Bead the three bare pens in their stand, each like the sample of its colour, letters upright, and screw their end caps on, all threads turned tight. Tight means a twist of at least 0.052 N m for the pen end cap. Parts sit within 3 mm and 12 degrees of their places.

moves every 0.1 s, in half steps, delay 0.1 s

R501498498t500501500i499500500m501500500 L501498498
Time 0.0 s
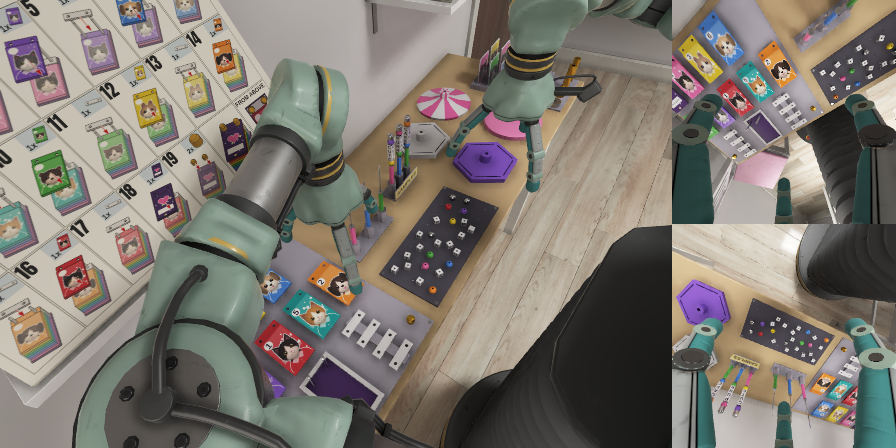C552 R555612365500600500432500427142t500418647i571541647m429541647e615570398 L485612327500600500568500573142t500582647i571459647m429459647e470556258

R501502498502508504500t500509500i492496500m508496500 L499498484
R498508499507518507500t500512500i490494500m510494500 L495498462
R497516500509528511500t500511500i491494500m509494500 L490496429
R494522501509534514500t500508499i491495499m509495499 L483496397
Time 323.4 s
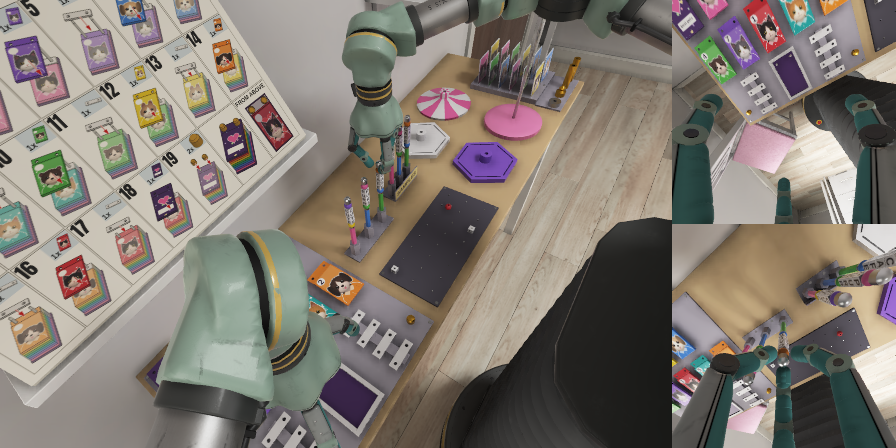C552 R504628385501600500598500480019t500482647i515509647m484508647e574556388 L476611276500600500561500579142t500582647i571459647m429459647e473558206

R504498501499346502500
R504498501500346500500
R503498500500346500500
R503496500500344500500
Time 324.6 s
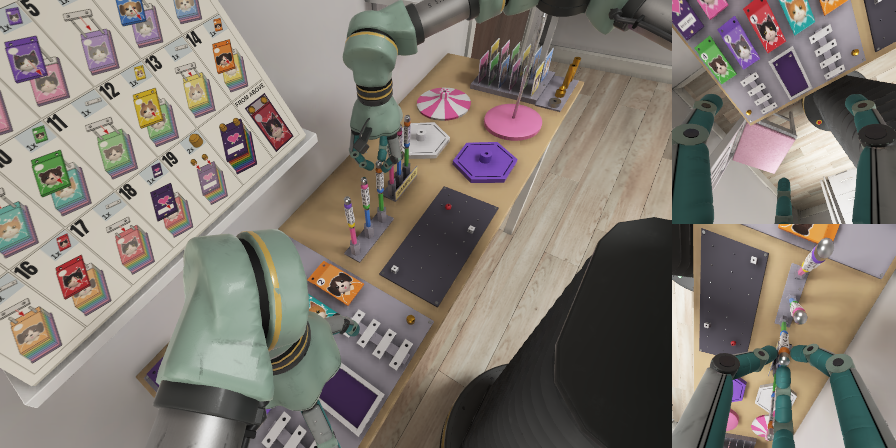C552 R504628385500600500429500571019t500482647i515509647m484508647e574554387 L476611276500600500561500579142t500582647i571459647m429459647e473558206

R503498500500472500500
hold
hold
hold
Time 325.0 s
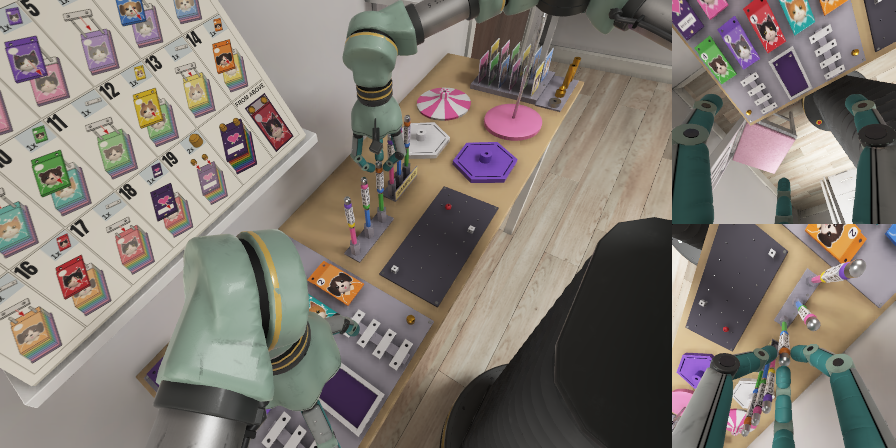C552 R504628385500600500417500556019t500482647i515509647m484508647e574553387 L476611276500600500561500579142t500582647i571459647m429459647e473558206

Rt500505500i495498500m505498500
Ri495497500m506498500
Rt500506500i495497500m506497500
Rt500506499i494497499m506497499
Rt500502499i496498498m504498498
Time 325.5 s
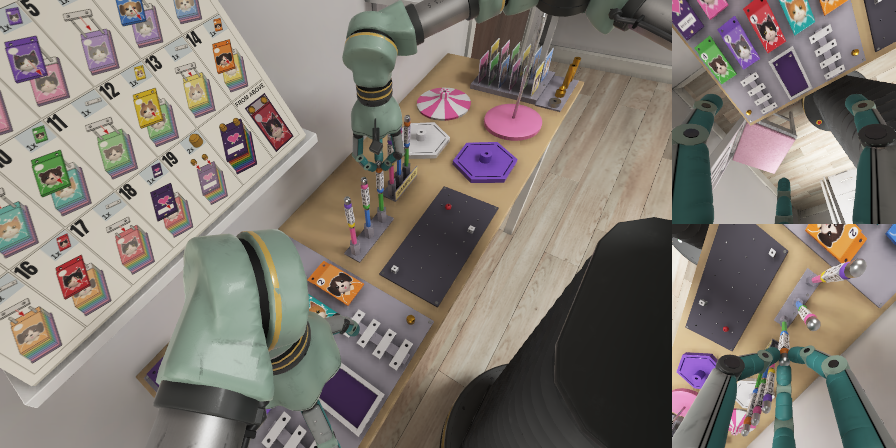C552 R504628385500600500417500556011t500487647i512507648m488507648e574553387 L476611276500600500561500579142t500582647i571459647m429459647e473558206

Rt500505497i492495495m508495495
R503498500500508500500i492495495
R503498500500546500500
R503496500500590500500m508497496
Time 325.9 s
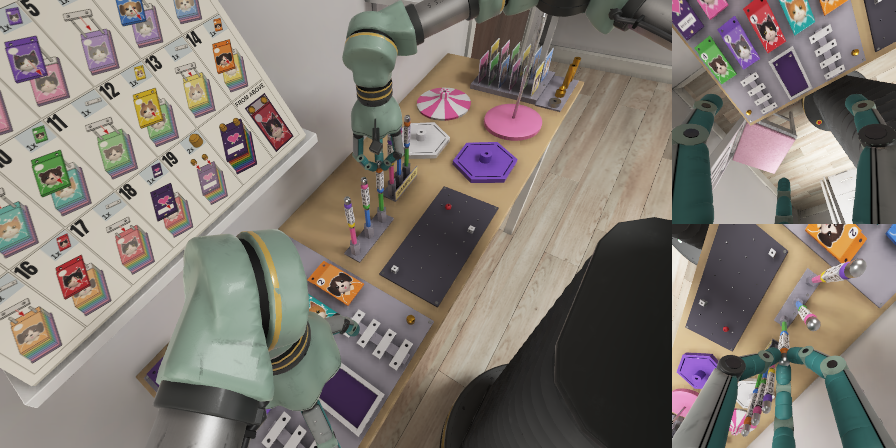C552 R504629385500600500418500557009t500487647i511506647m489506647e573554387 L476612276500600500561500579142t500582647i571459647m429459647e473558206

R506496500500626500500
R506498500500644500500i492497496m507496496
R506498500500650500500
R503498500500654500500
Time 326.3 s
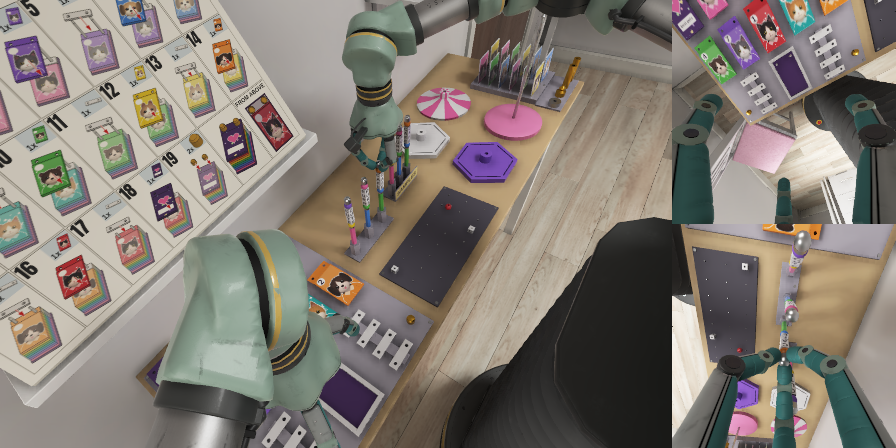C552 R504629385500600500459500591009t500487647i511505647m490507647e574554387 L476612276500600500561500579142t500582647i571459647m429459647e473558206

R503496500502654501500
R503496500502654501500
R503496500502654501500
R503496500500654500500
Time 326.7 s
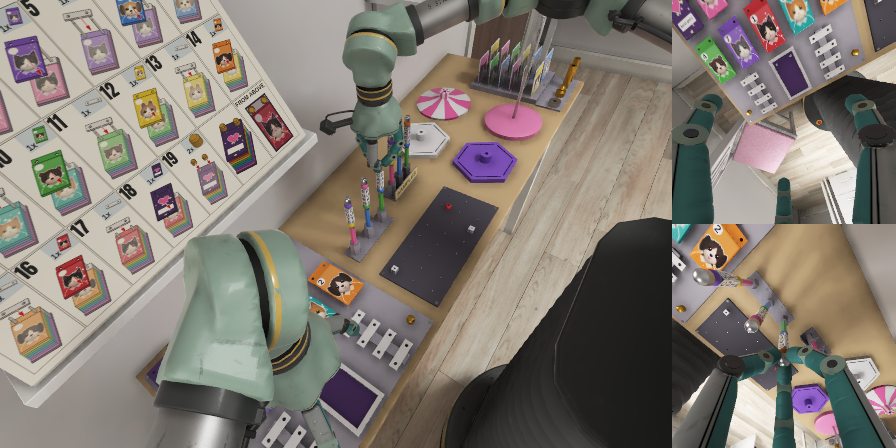C552 R504629385500600500538500592009t500488647i511505647m490506647e574555387 L476611276500600500561500579142t500582647i571459647m429459647e473558206

R503496500500656500500
R503496500500656500500i491498496m506494496
R503498500500656500500
R504498498500654500500
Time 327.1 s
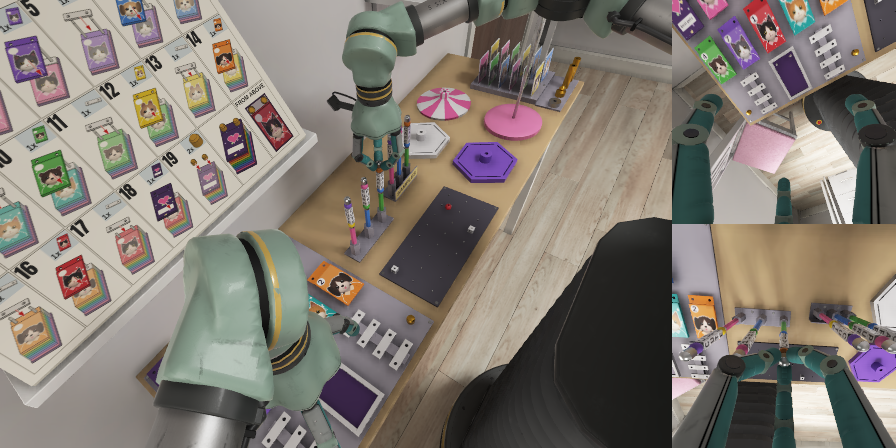C552 R504628385500600500594500535009t500488647i511505647m490506647e574556387 L476612276500600500561500579142t500582647i571459647m429459647e473558206

R504498498500654500500
R504496498500654500500
R503496500500654500500i492497496m508496496
R503496500500654500500
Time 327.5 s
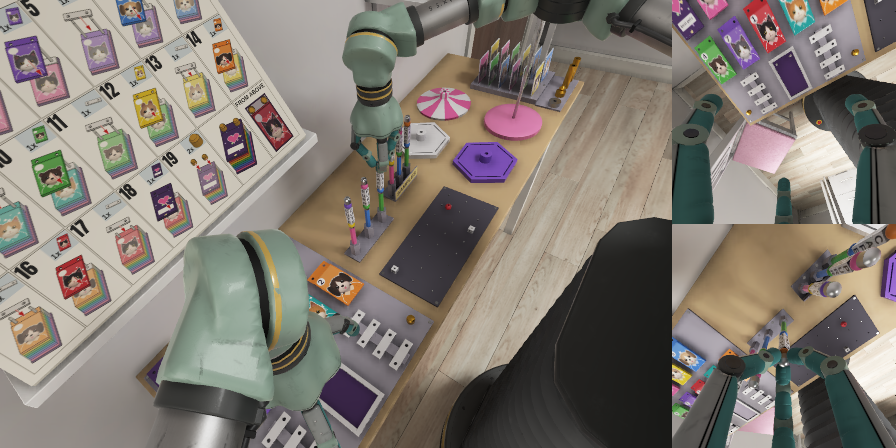C552 R504629385500600500589500455009t500488647i510506647m489505647e574557388 L476611276500600500561500579142t500582647i571459647m429459647e473558206

R503496500500654500500e493504496
R503496500500654500500
R504496498500654500500
R504498498500656500500
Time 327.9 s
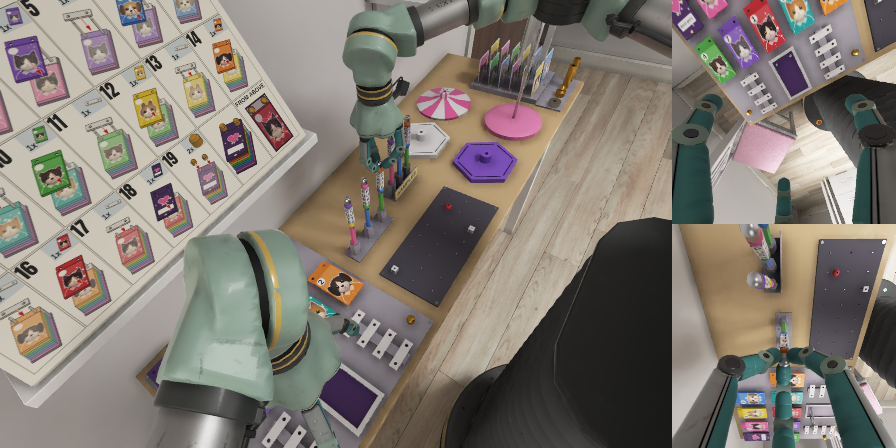C552 R504629385500600500528500404009t500488647i510506647m489506647e574557388 L476612276500600500561500579142t500582647i571459647m429459647e473558206

R504498498500656500500
R503498500500656500500
R503496500500654500500
R503496500500654500500
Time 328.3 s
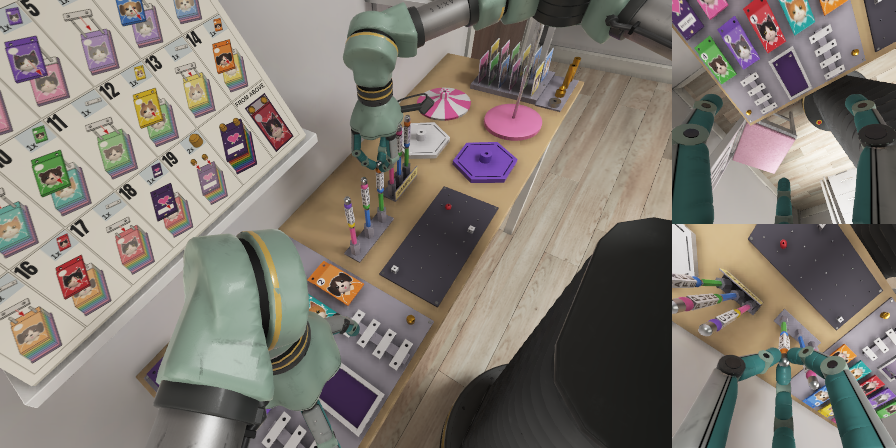C552 R504629385500600500448500414009t500488647i510506647m489506647e575558389 L476611276500600500561500579142t500582647i571459647m429459647e473558206

R504496501500654500500
R504498501500648500500
R504496501500610500500i493496496m508496496
hold
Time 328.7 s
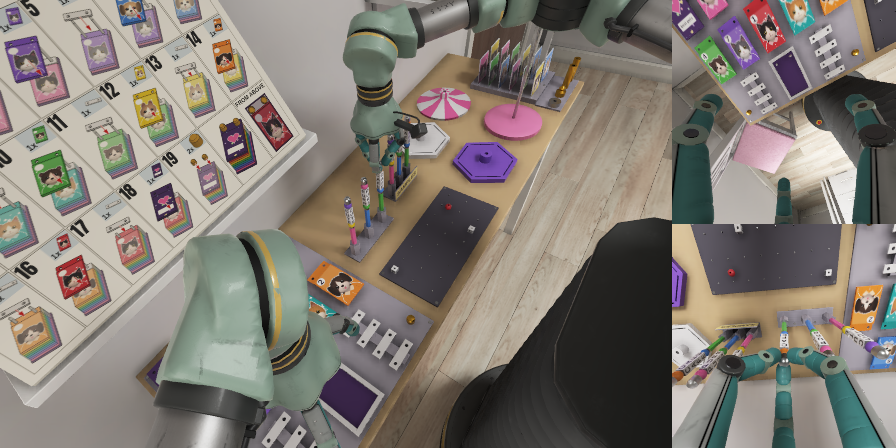C552 R504629385500600500405500470009t500488647i510506647m489506647e575560389 L476611276500600500561500579142t500582647i571459647m429459647e473558206

hold
hold
hold
hold
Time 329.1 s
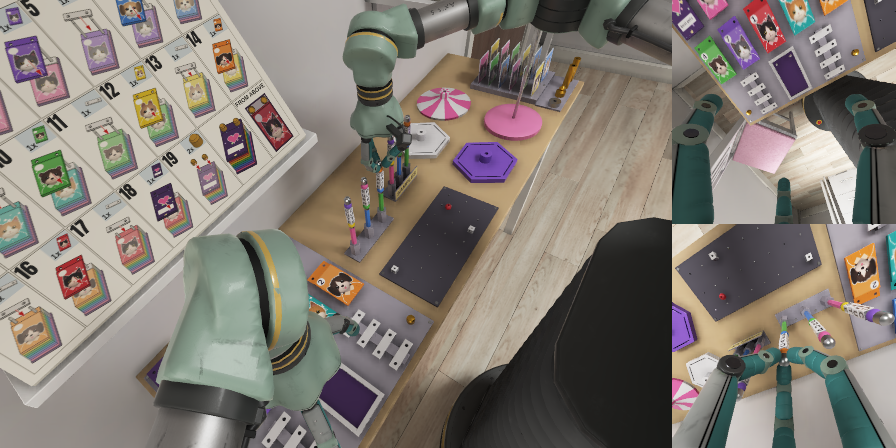C552 R504628385500600500400500507009t500488647i511506647m489506647e575561389 L476611276500600500561500579142t500582647i571459647m429459647e473558206

Rt500504498i494498497m505497497
Rt500501499i498499499m502499499
Rt500499500i501500500m499500500
Rt500498500i502501500m498501500
Rt500497500i503502500m497502500
Rt500496500i503502500m496502500
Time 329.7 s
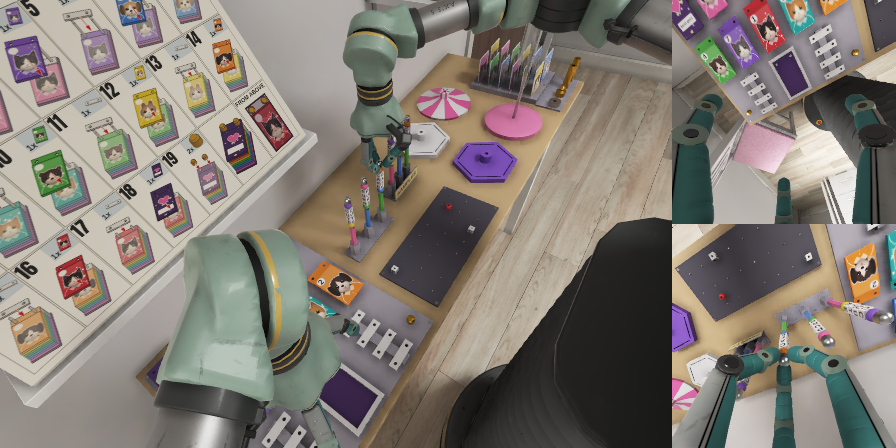C552 R504628385500600500400500507012t500486647i513506647m488507647e575561389 L476611276500600500561500579142t500582647i571459647m429459647e473558206

hold
hold
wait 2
R504500498500494500500i500501499m500500499
R504500498500456500500
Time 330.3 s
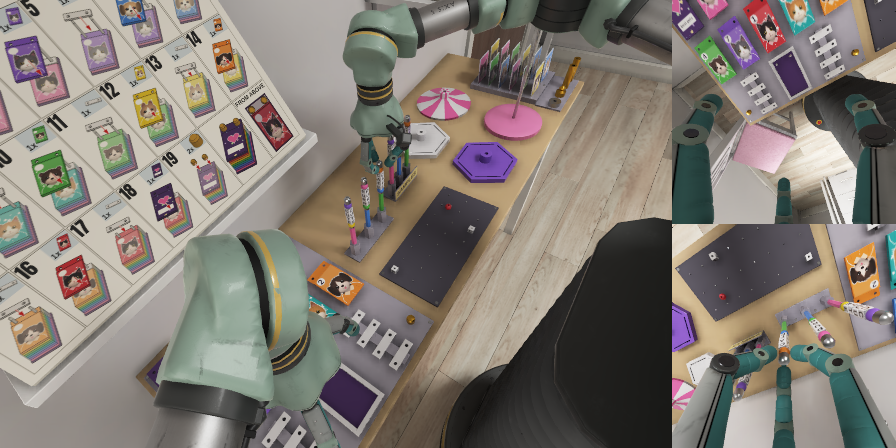C552 R504628385500600500400500507020t500482647i516508647m484509647e575561389 L476611276500600500561500579142t500582647i571459647m429459647e473558206

R504500498500410500500
R503498500500374500500
R503496500500356500500
R503496500500348500500
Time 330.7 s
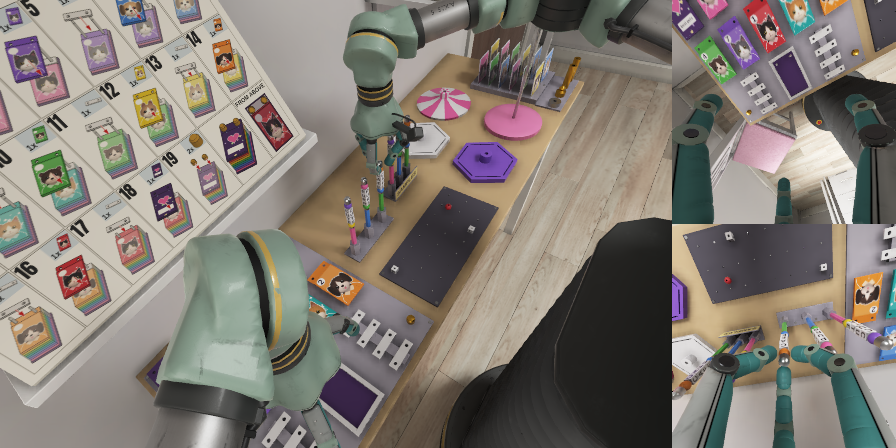C552 R504629385500600500404500472020t500482647i515509646m485509646e575560389 L476611276500600500561500579142t500582647i571459647m429459647e473558206

R503496500500346500500
R503498500500346500500
R503498500500346500500
R503498500500346500500
